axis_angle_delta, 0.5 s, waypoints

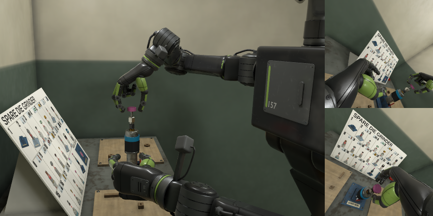R 437 -266 225, -1 0 -100, 96 -29 -1, 39, tips 15 20 124, 24 74 125, 6 73 125, -10 40 63, -22 39 58. L 499 -25 162, -18 -98 0, -98 18 0, 25, tips 15 -19 124, 15 -74 125, 7 -43 74, -10 -40 66, -21 -39 59. Base. Camera 651 616 415, -33 -92 -20, -94 33 2

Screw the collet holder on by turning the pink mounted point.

right position: -0.2 -0.1 0.1; rotation: 0.01 0.00 1.00 57.5; gripper: 3.9; thumb: 0.0 0.0 0.0; index: 0.0 0.0 0.0; middle: 0.0 0.1 0.0; ring: 0.0 0.0 0.2; little: 0.1 0.0 0.2
left position: -0.1 -0.1 0.0; rotation: 0.32 0.11 0.94 0.2; gripper: 2.4; thumb: 0.0 0.1 0.0; index: 0.0 -0.1 0.0; middle: 0.0 0.0 0.0; ring: 0.0 0.0 0.0; little: 0.0 0.0 0.0
base: 0.0 -0.1 0.0
